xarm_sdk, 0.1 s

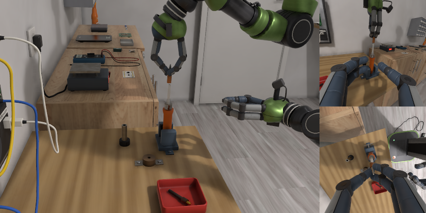R 519 -64 237, -6 -2 -100, -100 3 6, 0, tips 0 -8 144, 12 8 146, -12 1 143. L 356 -5 171, 93 -37 -2, -37 -93 -1, 22, tips 0 20 146, 12 -19 147, -12 -19 146. Camera 544 773 491, 0 -92 -40, -100 -1 4
right.set_servo_cartesian([518.5, -63.8, 237.4, 176.6, -1.0, -91.5])
right.set_gripper_position(0)
right.move_thumb(0.0, -7.8, 144.4)
right.move_index(11.5, 7.7, 146.4)
right.move_middle(-11.5, 0.6, 143.5)
left.set_servo_cartesian([356.4, -4.5, 170.7, -150.1, -88.7, -51.3])
left.set_gripper_position(146)
left.move_thumb(0.0, 20.0, 145.6)
left.move_index(11.5, -18.9, 146.5)
left.move_middle(-11.5, -18.7, 146.3)

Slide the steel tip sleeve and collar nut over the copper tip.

right.set_servo_cartesian([517.9, -62.4, 236.1, 176.6, -1.0, -91.5])
right.move_thumb(0.0, 2.0, 139.8)
right.move_index(11.5, -7.4, 139.3)
right.move_middle(-11.5, -3.0, 141.7)
left.set_servo_cartesian([356.2, -4.4, 170.8, -149.5, -88.7, -51.9])
left.set_gripper_position(147)
left.move_thumb(0.0, 19.9, 145.6)
left.move_index(11.5, -19.0, 146.5)
